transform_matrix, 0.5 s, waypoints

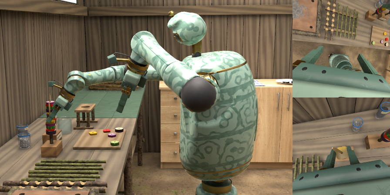R 735 -90 165, 58 8 -81, 14 -99 -1, 36. L 349 286 327, 37 -23 -90, -8 -97 21, 110. Base. Camera 180 1533 586, 7 -98 -19, -100 -7 -1
right matrix: 0.802 0.137 0.581 0.735 0.107 -0.991 0.085 -0.090 0.587 -0.006 -0.809 0.165; gripper: 0.036
left matrix: 0.926 -0.085 0.369 0.349 0.003 -0.973 -0.231 0.286 0.378 0.214 -0.901 0.327; gripper: 0.110
base: 0.000 0.000 0.000

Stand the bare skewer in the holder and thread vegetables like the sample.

right matrix: 0.803 0.136 0.580 0.730 0.107 -0.991 0.085 -0.090 0.586 -0.006 -0.810 0.166; gripper: 0.050
left matrix: 0.926 -0.085 0.369 0.349 0.002 -0.973 -0.230 0.286 0.379 0.214 -0.900 0.327
